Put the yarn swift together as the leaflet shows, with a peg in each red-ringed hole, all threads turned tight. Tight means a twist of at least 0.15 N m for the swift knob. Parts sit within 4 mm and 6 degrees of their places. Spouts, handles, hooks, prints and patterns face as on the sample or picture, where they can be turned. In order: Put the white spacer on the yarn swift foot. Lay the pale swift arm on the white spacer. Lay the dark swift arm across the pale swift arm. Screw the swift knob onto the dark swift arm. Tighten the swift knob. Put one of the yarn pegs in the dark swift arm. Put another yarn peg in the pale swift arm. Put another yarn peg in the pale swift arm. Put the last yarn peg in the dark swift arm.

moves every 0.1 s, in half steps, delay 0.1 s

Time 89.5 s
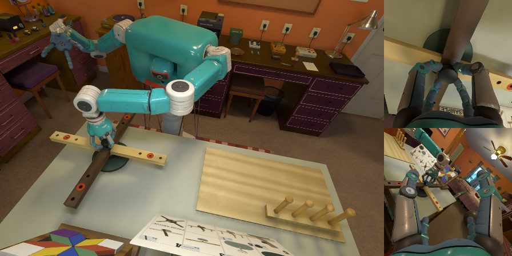C546 R366602445543507410410508457126t500427623i572500623m500572623r428500623e356646546 L422654367500600500567500574032t500522622i523500622m500477623r477500623e494601376

L500504500502568499500
L500504500500550500500t500492497i488500495m500512495r512500495
L500504500500528500500t500497499i496500499m500504499r504500499
Lt500501500i501500500m500499500r499500500
Lt500502500i502500500m500498500r498500500
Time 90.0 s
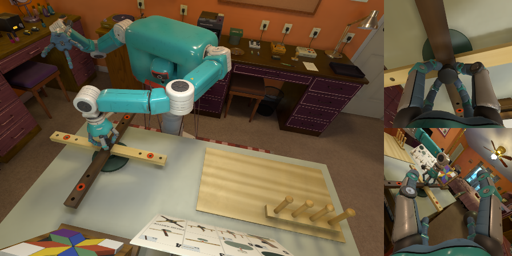C546 R366602445543507410410508457126t500427623i572500623m500572623r428500623e356646546 L422654367500600500594500535033t500523623i524500623m500476623r477500623e494601376

Lt500503500i503500500m500497500r497500500
Lt500503500i503500500m500497500r497500500
L501504502m500497500
Lt500502500i502500500r497500500
L501500502500496500500m500498500
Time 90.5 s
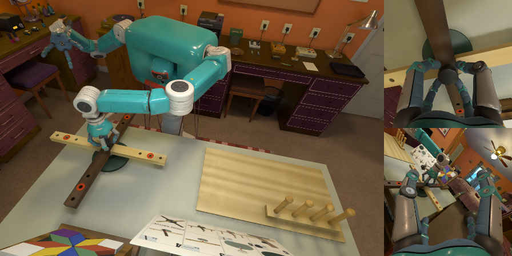C546 R366602445543507410410508457126t500427623i572500623m500572623r428500623e356646546 L422655367500600500594500535041t500527623i527500623m500473623r473500623e494601376

L500500500500478500500t500501500i501500500
L500498500498454501500t500501500i501500500
L501498502498426501500e499502498
L501498502498404501500
L501502502500396500500
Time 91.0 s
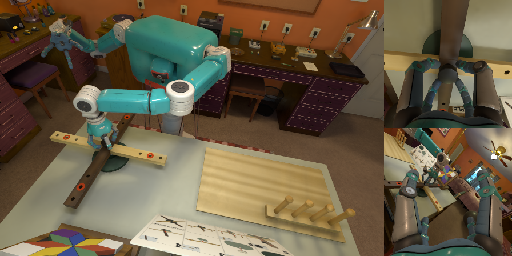C546 R366602445543507410410508457126t500427623i572500623m500572623r428500623e356646546 L422654367500600500570500571044t500529623i529500623m500471623r471500623e494601376

L500500500500394500500
L501500502498394501500
L501500502497394500500
L501502502499392498500
L498502501500392500500
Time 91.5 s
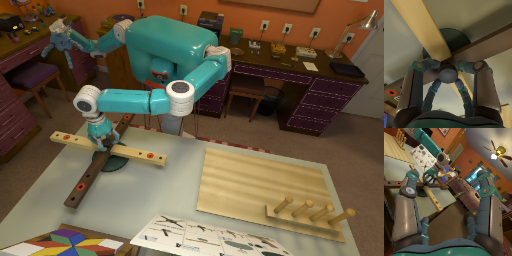C546 R366602445543507410410508457126t500427623i572500623m500572623r428500623e356646546 L422654367500600500469500595044t500529623i529500623m500471623r471500623e494602376

L500502500498394501500
L501502502498394501500
L501502502498394501500
L501500502498392501500
L501500502499394498500
